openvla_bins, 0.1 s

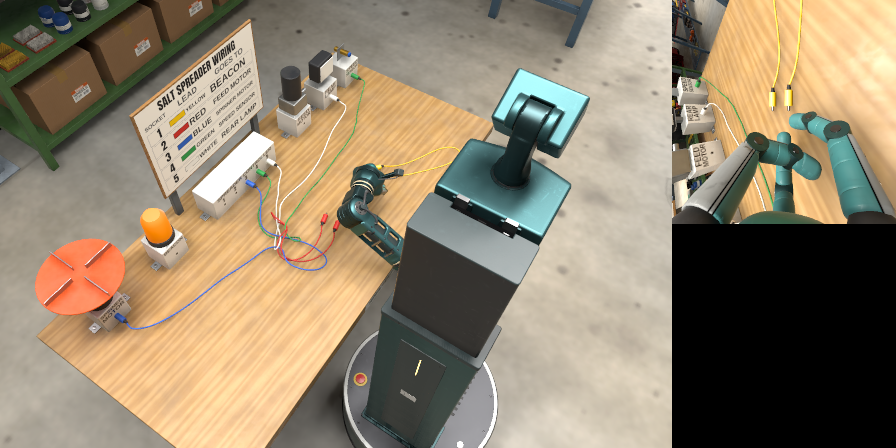R 110 -134 1610, 22 -17 96, -22 95 22, 25, tips 0 29 106, 14 8 153, -14 8 153. Base. Camera 1320, 0 -56 -83

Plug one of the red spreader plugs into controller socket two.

128 128 128 128 128 128 43 128 128 128 128 128 128 128 128 128 105 128 128
